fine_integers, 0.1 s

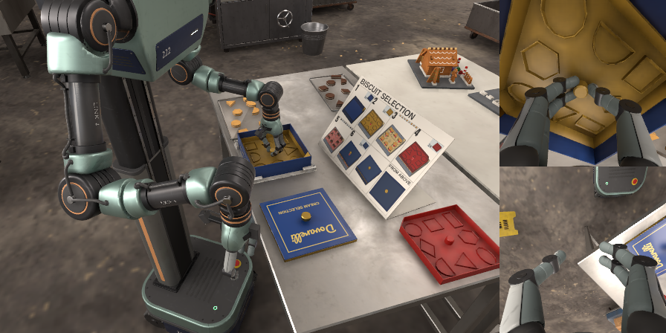R 402 -340 185, 0 0 -100, 0 100 0, 50, tips 0 -34 145, 12 33 146, -12 33 146. L 284 241 32, 2 2 -100, -92 38 -1, 12, tips 0 15 145, 12 -13 146, -12 -15 146. Base. Camera 597 -725 822, -29 70 -65, 93 36 -4
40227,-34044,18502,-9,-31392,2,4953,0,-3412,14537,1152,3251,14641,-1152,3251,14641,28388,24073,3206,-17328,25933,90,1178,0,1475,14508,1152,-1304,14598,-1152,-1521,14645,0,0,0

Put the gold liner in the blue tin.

40211,-34030,18510,-9,-31388,8,4944,0,-3379,14509,1151,3278,14644,-1152,3278,14643,28392,24039,2807,-17324,25920,80,0,0,967,14296,1151,-1023,14484,-1152,-753,14369,-1,6,1
